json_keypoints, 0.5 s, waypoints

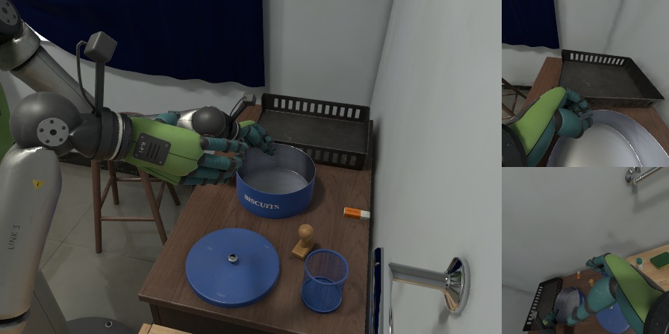R 549 -106 1202, 31 86 -42, 88 -42 -22, 96, tips 15 -12 123, 21 106 124, 4 106 125, -13 107 122, -28 104 102. L 652 280 888, 69 -7 -72, 2 -99 12, 0, tips 16 -41 123, 25 -55 124, 4 -57 124, -13 -56 121, -28 -56 109. Camera 632 -610 1548, -3 78 -63, 100 4 1
{"right": {"points": [512.6, -208.4, 1251.9, 498.3, -81.2, 1214.5, 600.3, -130.2, 1188.9], "thumb": [14.9, -12.0, 123.1], "index": [21.1, 105.6, 124.2], "middle": [3.9, 106.3, 125.3], "ring": [-12.6, 106.7, 121.6], "little": [-28.1, 104.4, 102.2]}, "left": {"points": [569.2, 289.1, 974.5, 651.7, 270.1, 888.8, 651.4, 290.4, 886.4], "thumb": [16.4, -40.9, 123.0], "index": [25.3, -55.5, 124.2], "middle": [3.6, -57.2, 124.2], "ring": [-12.7, -56.0, 121.2], "little": [-27.7, -55.8, 109.5]}}

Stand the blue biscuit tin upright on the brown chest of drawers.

{"right": {"points": [512.5, -208.5, 1251.9, 498.2, -81.3, 1214.6, 600.2, -130.3, 1189.0]}, "left": {"points": [571.5, 275.9, 1043.4, 654.0, 242.5, 959.2, 653.5, 291.3, 953.6], "thumb": [15.8, -22.7, 124.0], "index": [24.7, -72.3, 125.2], "middle": [3.2, -72.7, 125.2], "ring": [-12.6, -68.4, 121.2], "little": [-27.8, -71.8, 109.5]}}
